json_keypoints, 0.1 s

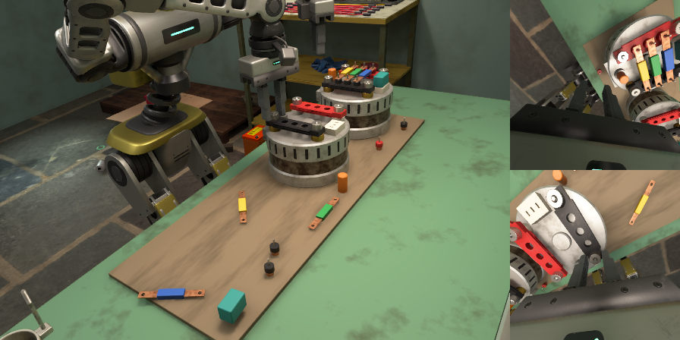R 404 -55 992, 0 0 -100, -28 -96 0, 26. L 330 251 1031, 0 -1 -100, 77 -64 1, 29. Base. Camera 890 -689 1338, -56 64 -52, 79 61 -10
{"right": {"points": [404.0, -55.6, 1111.9, 410.5, -33.1, 992.0, 397.4, -77.7, 991.9]}, "left": {"points": [329.6, 251.7, 1151.5, 348.8, 235.3, 1031.6, 311.0, 266.8, 1031.4]}, "base": [0.0, 0.0, 0.000]}

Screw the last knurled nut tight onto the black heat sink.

{"right": {"points": [404.1, -55.6, 1111.9, 400.1, -32.4, 992.0, 407.8, -78.3, 991.9]}, "left": {"points": [329.4, 251.6, 1151.9, 348.8, 235.1, 1032.0, 310.7, 266.9, 1031.7]}}
